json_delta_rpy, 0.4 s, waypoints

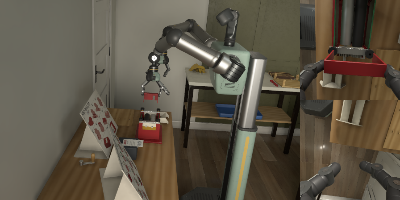R 438 -297 308, 0 0 -100, 97 26 0, 30, tips 0 -24 145, 23 103 129, 0 23 146, -23 103 129. L 493 -42 249, -1 14 -99, 100 0 0, 87, tips 0 60 143, 23 -103 129, 0 -44 147, -23 -104 128. Base. Camera 478 1834 909, 1 -94 -35, -100 -4 6

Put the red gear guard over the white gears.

{"right": {"position": {"x": -0.3, "y": -2.0, "z": -0.4}, "grip": 0.24, "thumb": {"thumb_x": 0.0, "thumb_y": 0.2, "thumb_z": -0.1}, "index": {"index_x": 0.0, "index_y": 0.1, "index_z": 0.3}, "middle": {"middle_x": 0.0, "middle_y": -0.5, "middle_z": -0.1}, "ring": {"ring_x": 0.0, "ring_y": 0.3, "ring_z": -0.2}}, "left": {"position": {"x": 0.0, "y": -40.1, "z": -44.1}, "rotation": {"roll": 0.1, "pitch": -0.1, "yaw": 0.0}, "grip": 0.57, "thumb": {"thumb_x": 0.0, "thumb_y": -11.5, "thumb_z": 0.6}, "index": {"index_x": 0.0, "index_y": -1.2, "index_z": -1.1}, "middle": {"middle_x": 0.0, "middle_y": 20.1, "middle_z": -2.3}, "ring": {"ring_x": 0.0, "ring_y": -0.1, "ring_z": -0.1}}, "base": {"forward": 0.0, "left": -0.2, "turn_left": 0.0}}
